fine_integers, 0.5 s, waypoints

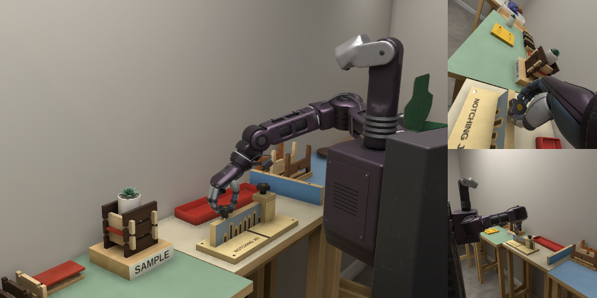R 445 113 113, 1 0 -100, 14 99 0, 26, tips 12 20 104, 20 62 106, 5 55 104, -9 35 47, -18 35 43. Base. Camera -636 802 641, 81 -51 -28, -53 -85 1
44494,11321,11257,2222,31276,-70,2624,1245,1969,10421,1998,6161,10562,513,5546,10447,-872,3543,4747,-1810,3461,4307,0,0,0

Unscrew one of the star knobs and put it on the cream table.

44506,11063,13422,-376,31403,66,1139,1220,2847,10254,1887,5042,10343,513,5337,10428,-889,3561,4720,-1811,3562,4299,-5,-20,-6
